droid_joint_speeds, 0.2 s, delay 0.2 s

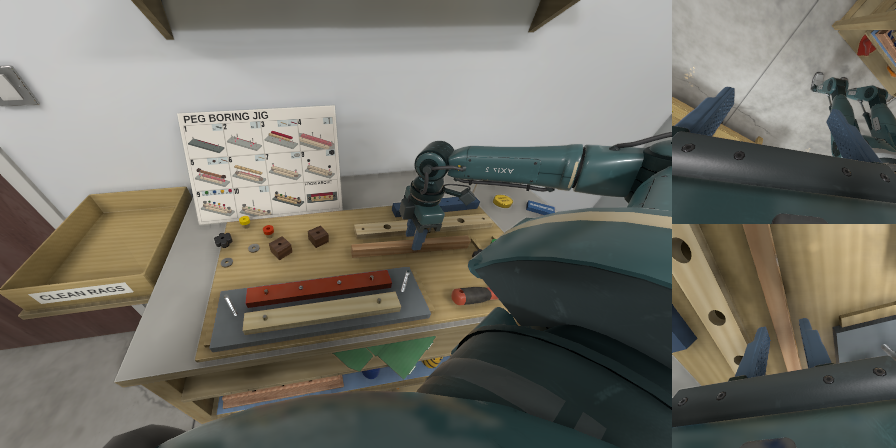R joints 78 91 -93 109 -95 76 -41, 346 -463 56, -1 0 -100, -87 49 0, 36. L joints 47 114 -32 108 111 -101 4, 271 514 289, 0 0 -100, 0 -100 0, 110. Torso joints 428. Base. Head -36 42. Camera 97 -49 502, 60 -44 -67, -59 -81 0

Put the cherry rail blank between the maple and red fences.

[-0.01, -0.01, -0.01, -0.01, 0.00, -0.01, 0.00, 0.67, 0.00, 0.00, 0.01, 0.00, 0.00, 0.00, 0.00, 0.00, 0.000, 0.000, 0.000, 0.00, 0.00, 0.00]
